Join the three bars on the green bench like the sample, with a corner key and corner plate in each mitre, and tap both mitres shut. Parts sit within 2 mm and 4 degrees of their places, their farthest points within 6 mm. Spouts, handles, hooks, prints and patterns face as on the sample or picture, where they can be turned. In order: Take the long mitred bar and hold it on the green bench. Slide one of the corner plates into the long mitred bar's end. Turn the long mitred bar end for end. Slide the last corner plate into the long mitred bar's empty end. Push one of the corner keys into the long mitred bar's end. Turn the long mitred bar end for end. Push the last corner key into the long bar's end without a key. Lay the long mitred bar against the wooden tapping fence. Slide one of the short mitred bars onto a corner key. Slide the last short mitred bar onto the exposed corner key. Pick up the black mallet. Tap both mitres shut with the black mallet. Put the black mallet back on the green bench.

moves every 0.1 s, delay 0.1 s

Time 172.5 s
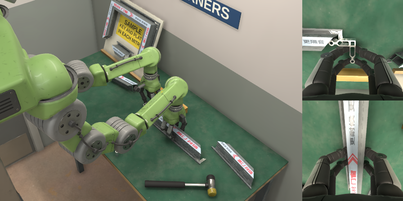C542 R524771499500600500577500564014t518485646i518516646m482516646r482485646e473708440 L499766542500600501435499576007t518511646i518488646m482490646r482511645e431700506

L497501500499501500500
L495501505499503500500
L492501508
L490500511
Li501539473
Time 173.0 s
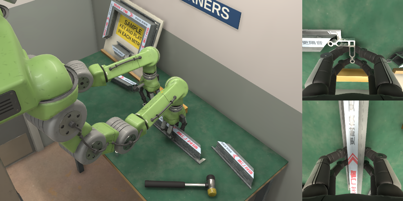C542 R524771499500600501577500564014t518486646i518516646m482516646r482485646e473708440 L498766543500600500437500578007t518511646i518487646m482490646r482510645e430700507

L498500503
hold
hold
hold
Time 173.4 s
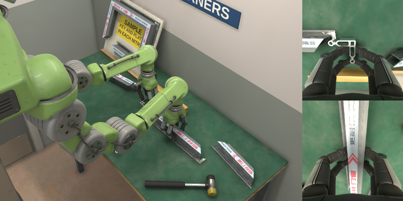C542 R524771499500600500577500564014t518486646i518516646m482516646r482485646e473708440 L496766546500600500437500578007t518511646i518488646m482490646r482510645e429700508

hold
hold
hold
L501501500
hold
